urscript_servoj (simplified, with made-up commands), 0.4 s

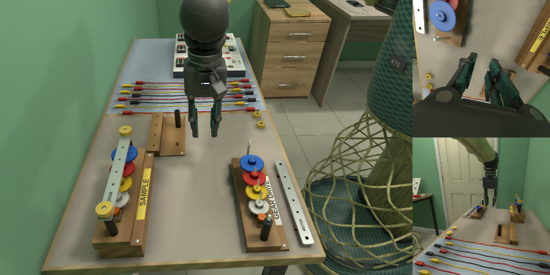R joints 109 17 72 94 -72 -76 -11, 732 99 124, 0 1 -100, 99 -13 0, 29. Torso joints 551. Camera 817 576 499, -14 -75 -65, -98 18 1
servoj([1.9041, 0.2951, 1.2512, 1.6408, -1.2601, -1.3287, -0.1846])
rq_move(190)
set_torso([0.551])

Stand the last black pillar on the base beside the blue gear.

servoj([1.8969, 0.4346, 1.2135, 1.6705, -1.2898, -1.3282, -0.2937])
